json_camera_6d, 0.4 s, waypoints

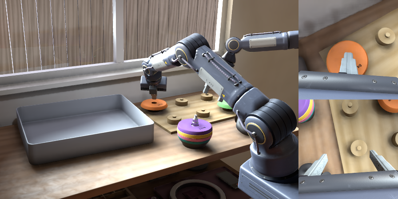R 273 -20 1572, -36 92 17, -41 -32 85, 104. L 23 -15 1661, 3 56 83, 100 5 -7, 0. Base. Camera 629, 2 -94 -34
{"right": {"position": [0.273, -0.020, 1.572], "rotation": [-0.837, -0.239, -0.492, -0.412, -0.316, 0.855], "gripper": 0.104}, "left": {"position": [0.023, -0.015, 1.661], "rotation": [0.079, -0.826, 0.559, 0.996, 0.047, -0.072], "gripper": 0.000}, "base": [0.000, 0.000, 0.000]}

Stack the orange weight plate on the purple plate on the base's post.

{"right": {"position": [0.273, -0.020, 1.573], "rotation": [-0.837, -0.239, -0.492, -0.412, -0.315, 0.855], "gripper": 0.104}, "left": {"position": [0.022, 0.003, 1.667], "rotation": [0.079, -0.825, 0.559, 0.996, 0.046, -0.073], "gripper": 0.000}, "base": [0.000, 0.000, 0.000]}
